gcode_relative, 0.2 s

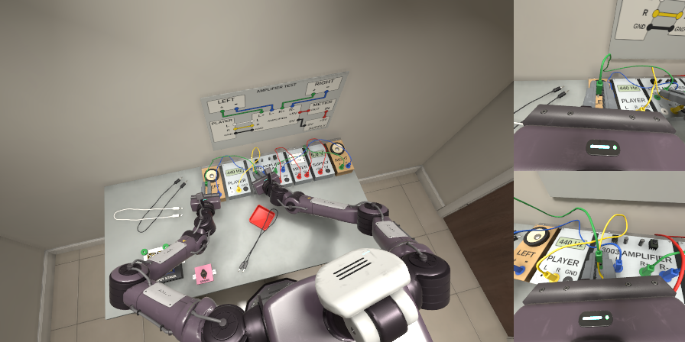R 659 13 886, 81 22 -54, 26 -97 0, 11. L 622 238 968, 92 -13 -36, -14 -99 0, 11. Base. Camera 96 163 2067, 44 -12 -89, -25 -97 0

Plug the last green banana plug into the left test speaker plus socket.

T1 G91 G1 X0.4 Y0.2 Z-4.9 A0.0 B0.0 C0.0 S0.0
T2 G91 G1 X0.0 Y0.0 Z0.0 A0.0 B0.0 C0.0 S0.0
